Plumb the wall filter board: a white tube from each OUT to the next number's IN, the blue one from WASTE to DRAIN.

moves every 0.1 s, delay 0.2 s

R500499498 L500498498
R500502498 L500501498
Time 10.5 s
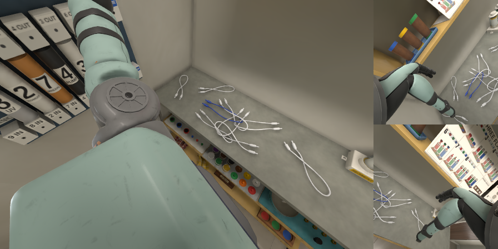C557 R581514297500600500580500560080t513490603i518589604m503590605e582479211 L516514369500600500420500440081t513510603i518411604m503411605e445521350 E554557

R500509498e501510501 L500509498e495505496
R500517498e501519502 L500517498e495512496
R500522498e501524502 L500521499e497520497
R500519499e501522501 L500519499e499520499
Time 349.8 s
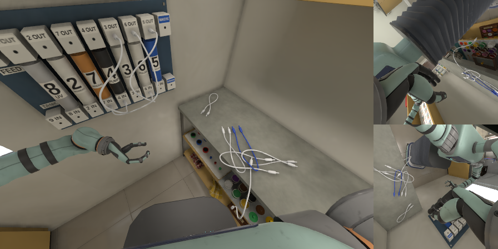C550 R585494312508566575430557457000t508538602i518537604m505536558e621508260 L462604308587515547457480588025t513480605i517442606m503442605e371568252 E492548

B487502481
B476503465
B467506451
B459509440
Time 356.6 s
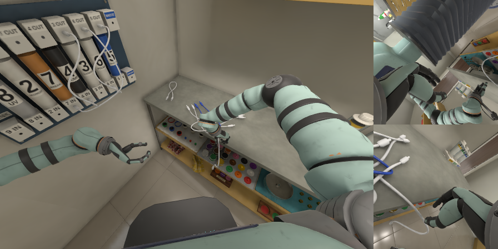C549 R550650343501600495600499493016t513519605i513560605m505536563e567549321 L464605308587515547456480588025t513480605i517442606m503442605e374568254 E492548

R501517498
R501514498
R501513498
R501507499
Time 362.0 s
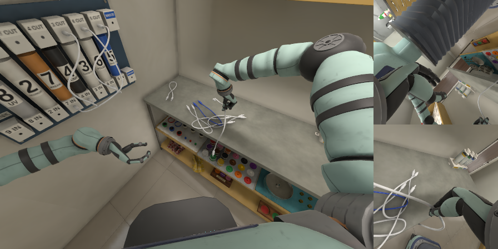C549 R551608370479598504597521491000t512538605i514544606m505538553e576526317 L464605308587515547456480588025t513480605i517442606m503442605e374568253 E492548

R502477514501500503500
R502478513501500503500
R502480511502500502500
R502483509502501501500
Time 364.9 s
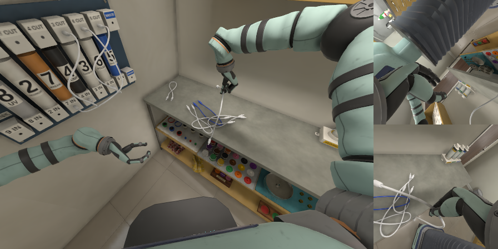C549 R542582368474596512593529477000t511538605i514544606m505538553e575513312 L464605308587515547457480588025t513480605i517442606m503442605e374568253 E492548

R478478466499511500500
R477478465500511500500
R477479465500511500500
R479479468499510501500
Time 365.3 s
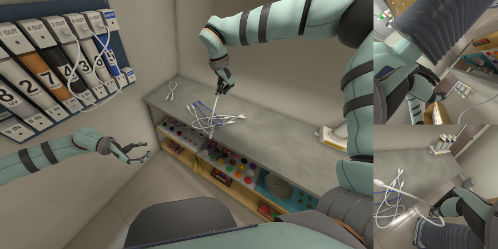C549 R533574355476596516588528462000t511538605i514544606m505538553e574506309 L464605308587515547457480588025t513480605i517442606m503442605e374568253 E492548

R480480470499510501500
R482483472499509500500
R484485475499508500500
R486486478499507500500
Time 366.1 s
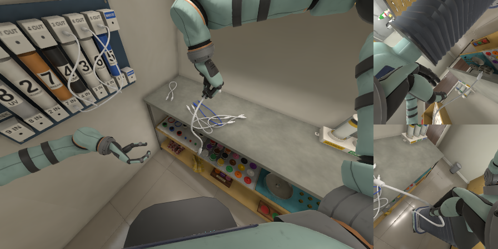C549 R516559331482596522575528440000t511538605i514544606m505538553e570498304 L464605308587515547457480588025t513480605i517442606m503442605e374568254 E492548

R496494491500503500500
R498495493
R499497495500501500500
R500498497
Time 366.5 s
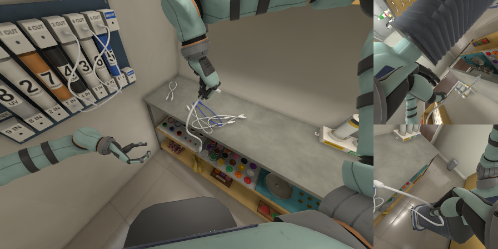C549 R513556326483596523571529436000t511538605i514544606m505538553e568496303 L464605308587515547456480588025t513480605i517442606m503442605e374568254 E492548

hold
hold
hold
hold
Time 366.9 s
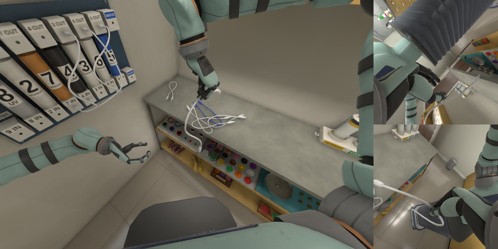C549 R512556325483596523570528435000t511538605i514544606m505538553e568496303 L464605308587515547456480588025t513480605i517442606m503442605e374568254 E492548

hold
hold
hold
hold
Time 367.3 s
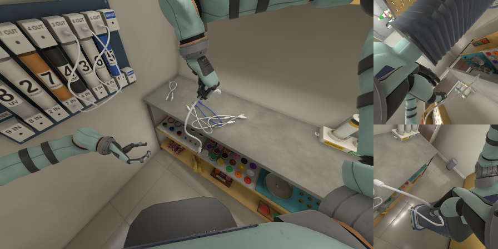C549 R513556325483596523570528435000t511538605i514544606m505538553e568496303 L464605308587515547456480588025t513480605i517442606m503442605e374568254 E492548

L521505506494501506500
L540511513488502512500
L547512517486502514500
L548512517486502514500
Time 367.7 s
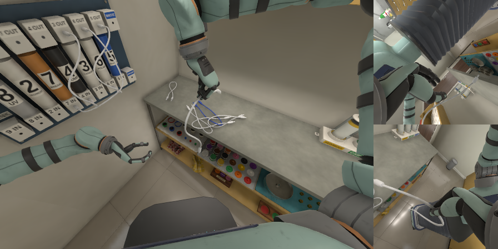C549 R513556325483596523570528435000t511538605i514544606m505538553e568496304 L467606309587519545458482589025t513480605i517442606m503442605e376569258 E492548

L547512516486502514500
L546513515486502514500
L546514515487502513500
L544515514489501512500
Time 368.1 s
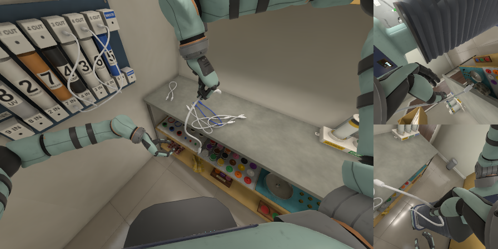C549 R512556325483596523570528435000t511538605i514544606m505538553e568496303 L487613316582546535464494593025t513480605i517442606m503442605e391569279 E492548

L536516511493500508500
L528517508
L521516506
L516514504
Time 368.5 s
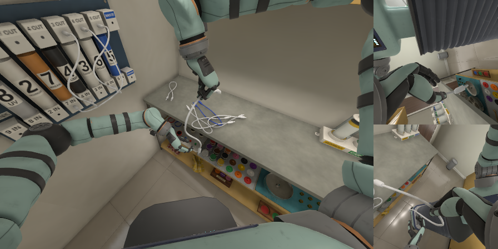C549 R512556325483596523570528435000t511538605i514544606m505538553e567496303 L506621323573564523467504594025t513480605i517442606m503442605e412570294 E492548

L511509502
L506504500
L503501499
L501500500
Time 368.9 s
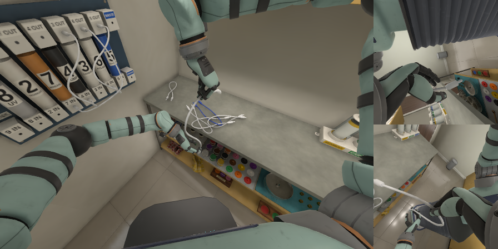C549 R512556325483596523570528435000t511538605i514544606m505538553e568496303 L514628325573564523466504594025t513480605i517442606m503442605e422574296 E492548

hold
hold
hold
hold
hold
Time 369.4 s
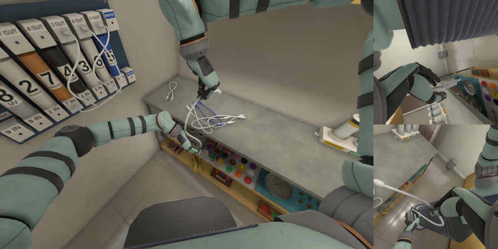C549 R512556325483596523570528435000t511538605i514544606m505538553e568496303 L514629326573564524466504594025t513480605i517442606m503442605e423575297 E492548

L500498498
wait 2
L502501498499501500500
L505503497498501500500
L507504498
L507505499
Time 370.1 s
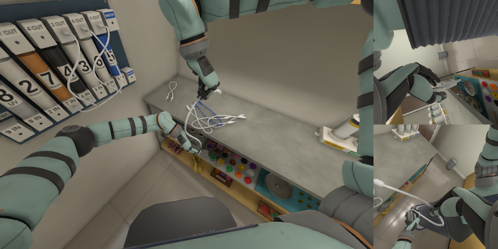C549 R512556325483596523570528435000t511538605i514544606m505538553e568496303 L515629325573564522467505594025t513480605i517442606m503442605e423575297 E492548

L504503499
hold
L500498499
Lt500496500i500504500m500503500
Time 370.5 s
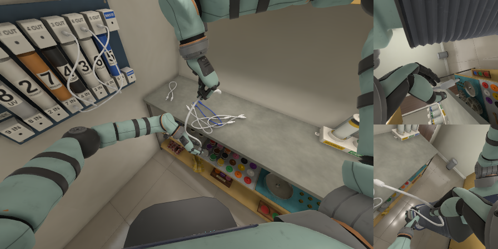C549 R512556325483596523570528435000t511538605i514544606m505538553e567496303 L517632325573564522467506594025t513480605i517442606m503442605e426577297 E492548

Lt500494500i500506500m500505500
Lt500494500i500506500m500505500
Lt500495500i500506500m500505500
Lt500495500i500506500m500505500
Lt500495500i500506500m500505500
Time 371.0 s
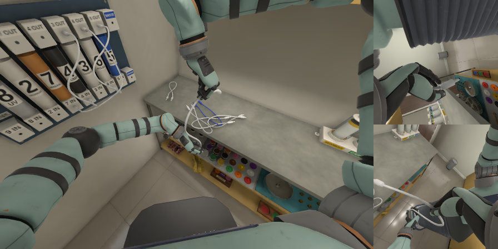C549 R512556325483596523570528435000t511538605i514544606m505538553e568496303 L517631325573564522467506594015t513474605i517448606m503447605e426577297 E492548

Lt500495500i500507500m500505500
Lt500495500i500507499m500506500
Lt500500499m500506500
Lt500500499i500501499m500506499
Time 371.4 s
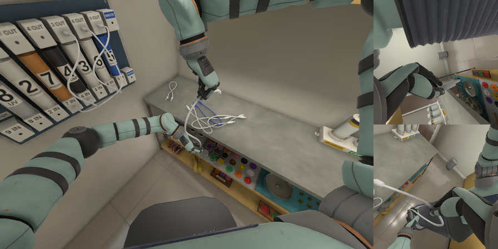C549 R512556325483596523570528435000t511538605i514544606m505538553e568496303 L517631325573564522467506594004t513470605i518454606m503452606e426577297 E492548

Lm500507499
Lt500497499i501500500
Lt501490497i500505498m501502498
Lm501502498
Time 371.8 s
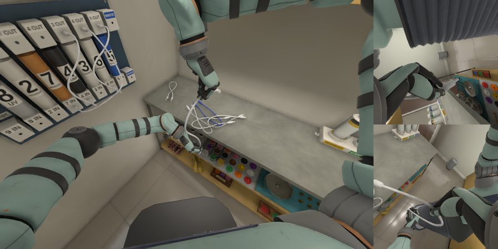C549 R512556325483596523570528435000t511538605i514544606m505538553e568496303 L517631325573564522467506594003t513473605i518456605m503458606e426577297 E492548

Lt501489497
hold
hold
hold
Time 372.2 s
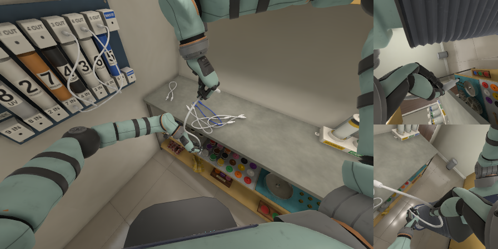C549 R512556325483596523570528435000t511538605i514544606m505538553e568496303 L517631325573564522467506594001t512471605i518459604m504457605e426577297 E492548

Lt501491498i499502500m500502499
Lt501496499i500497501m500498500
Lt500503499i501489501m500490500
Lt500508500i501482501m500486500
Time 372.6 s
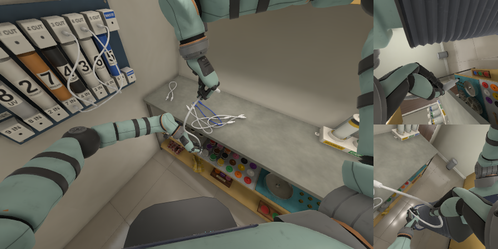C549 R512556325483596523570528435000t511538605i514544606m505538553e568496303 L517631325573564522467506594001t512471605i518459605m504457606e426577297 E492548

Lt500509500i500484500m500487499
Li499491500m500493500
Li499498500
Lt500501500
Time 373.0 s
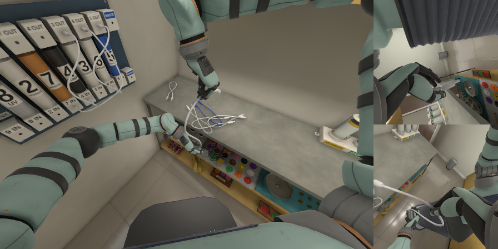C549 R512556325483596523570528435000t511538605i514544606m505538553e568496303 L517631325573564522467506594023t512478605i518443605m503443605e426577297 E492548

L499497499
L493493497
L490490496500499499500
L493492497
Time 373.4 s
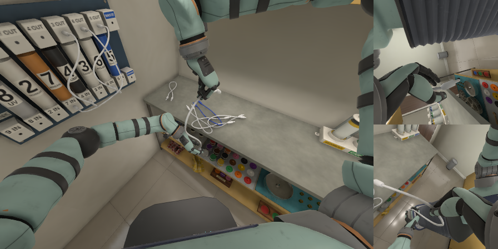C549 R512556325483596523570528435000t511538605i514544606m505538553e567496303 L517631325573564522467506594025t513480605i517442606m503441605e426576297 E492548

hold
hold
hold
hold
hold
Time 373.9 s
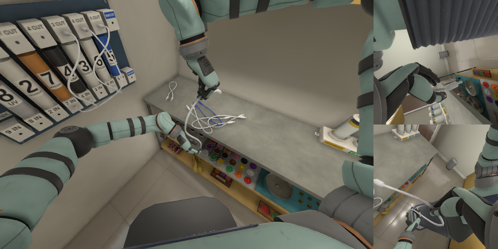C549 R513556325483596523570528435000t511538605i514544606m505538553e568496303 L514629325574564523466506594025t513480605i517442606m503441605e422575296 E492548

hold
L503501499
L506504501
L508506502500500501500
L508505501
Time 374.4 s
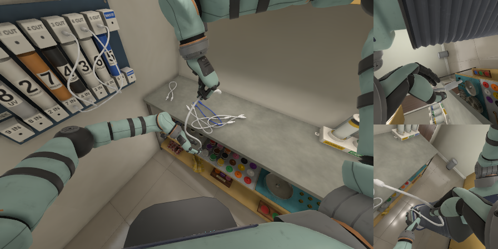C549 R512556325483596523570528435000t511538605i514544606m505538553e568496303 L515629325574564522466506594025t513480605i517442606m503441605e423576296 E492548

L504502500
hold
hold
Lt500494500i500506500m500505500
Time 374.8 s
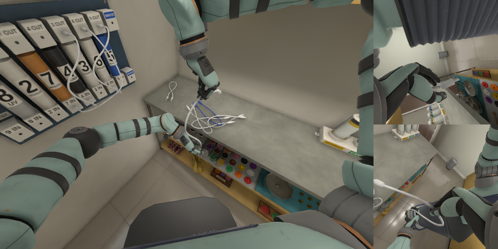C549 R512556325483596523570528435000t511538605i514544606m505538553e567496303 L518632326573564522466506594025t513480605i517442606m503441605e427577297 E492548

hold
Li500506500m500505500
Lt500495500i500506500m500506500
Lt500496500i500506500m500505500
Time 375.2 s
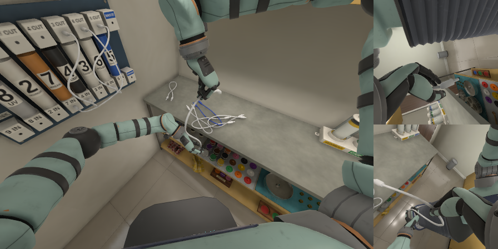C549 R512556325483596523570528435000t511538605i514544606m505538553e568496303 L518632326573564522466506594016t513475605i517447606m504446605e427577297 E492548

Lt500495500i500507500m500506500
Lt500495500i500507500m500506500
Lt500500499i500502499m500506500
Li500501499m500506500
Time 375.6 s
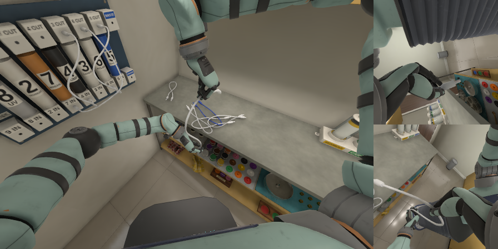C549 R512556325483596523570528435000t511538605i514544606m505538553e568496303 L518632326573564522466506594006t513471605i518453606m504452606e427577297 E492548

Lt500500499i500500499m500507499
Li500498499m500507499
Lt501493498i500507497m500502498
Lt501490498i500509497m500501498
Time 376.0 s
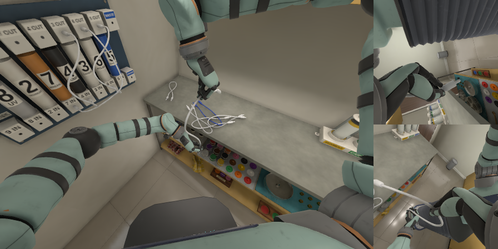C549 R512556325483596523570528435000t511538605i514544606m505538553e568496303 L518632326573564522466506594004t512474605i517457606m503458606e427577297 E492548

hold
hold
Lt502491498m501504499
Li499504498
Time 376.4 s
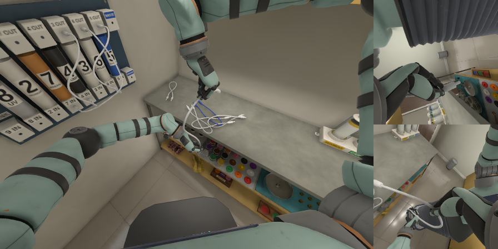C549 R512556325483596523570528435000t511538605i514544606m505538553e568496303 L518632326573564522466506594000t512472605i518461604m503457606e427577297 E492548

Lt502491498
Lm500504498
Lt502490497
Lt502491498i500501500m500503498
